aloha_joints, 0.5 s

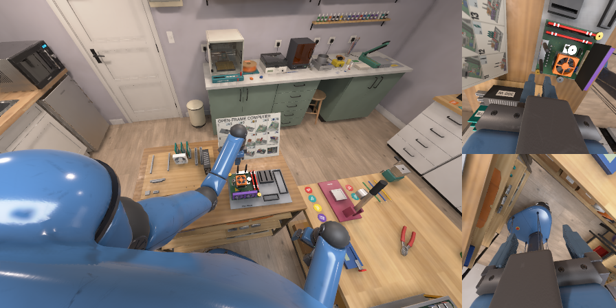R joints 6 -20 132 0 -112 9, 300 -240 986, 0 0 -100, -26 -97 0, 94. L joints -6 26 85 0 -111 -56, 583 164 1028, 1 0 -100, -88 -48 -1, 19. Torso joints 815. Base. Head 20 52. Camera 101 25 1734, 58 21 -79, 34 -94 0
[-0.101, 0.462, 1.479, -0.001, -1.936, -0.975, 0.20, 0.106, -0.344, 2.297, -0.003, -1.954, 0.158, 1.00, 0.815, 0.000, 0.000, 0.000, 0.349, 0.909]

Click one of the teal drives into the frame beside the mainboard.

[0.116, 0.497, 1.497, 0.003, -1.995, -0.785, 0.20, 0.108, -0.345, 2.298, -0.003, -1.953, 0.156, 1.00, 0.815, 0.000, 0.000, 0.000, 0.347, 0.909]
